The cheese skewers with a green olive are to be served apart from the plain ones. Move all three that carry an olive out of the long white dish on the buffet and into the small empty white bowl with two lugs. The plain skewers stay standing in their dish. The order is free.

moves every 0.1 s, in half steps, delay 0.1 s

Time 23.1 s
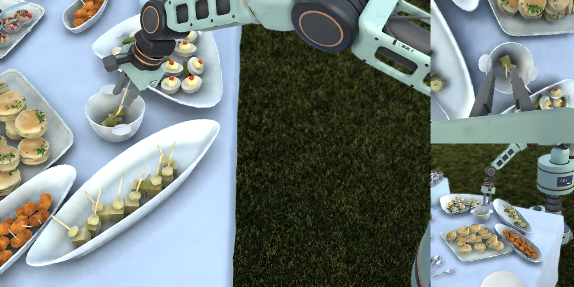C545 R453748527456590501438469572025e546652478

R552442406499514502503
R554468395499518502500
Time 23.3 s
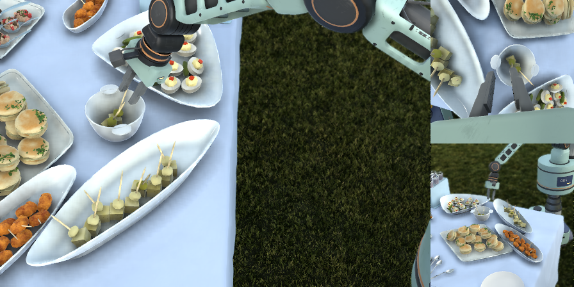C545 R459740518455589502441469575025e550635470

R555490391499522502500
R555512391499524504500
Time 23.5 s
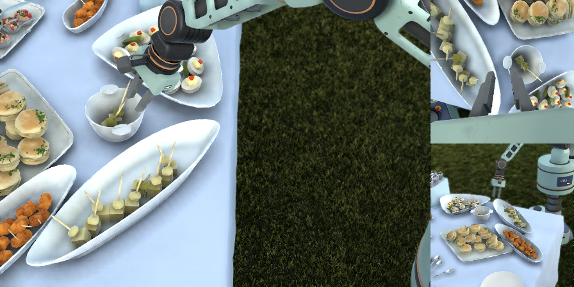C545 R464738509454589504447469579028e553626465

R552528396497526505500
R547542401497526505500
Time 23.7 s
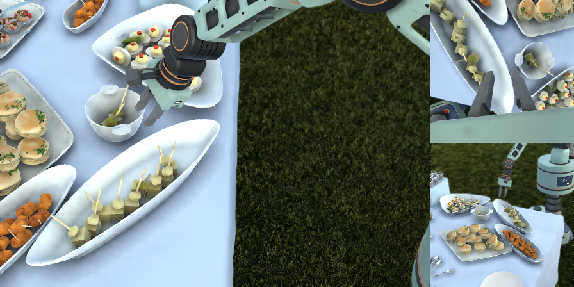C545 R467740502453588507452468582028e554623462

R539546413497526505500
R529546432499522504500
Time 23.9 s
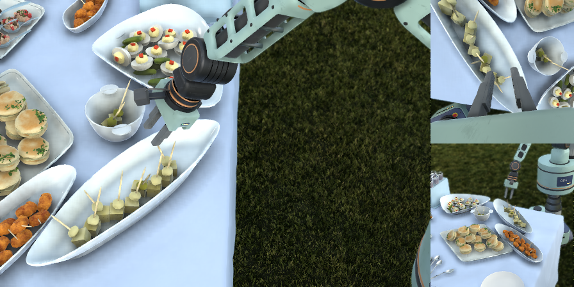C545 R471743493452587510459468586028e556620460

R521544448499518502500
R513536468499512502500
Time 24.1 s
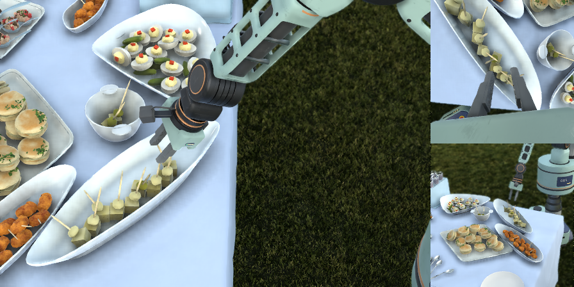C545 R474747487452587513465468588028e557619461

R506526482498508500500
R503514497
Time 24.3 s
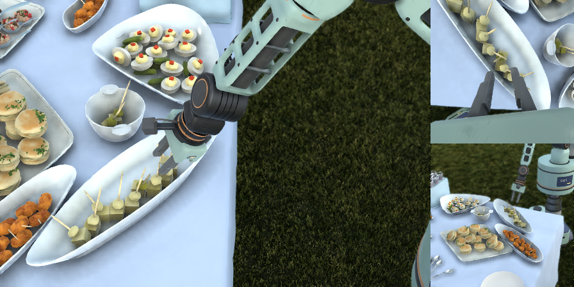C545 R475751484452587514469468589028e556621463

R502506500500502500500
hold
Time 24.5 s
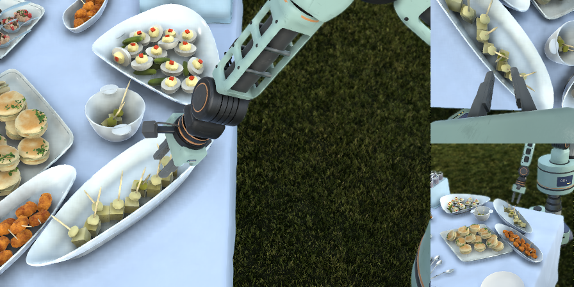C545 R475752484452587514470468590028e556622464

R500500502
R500500500
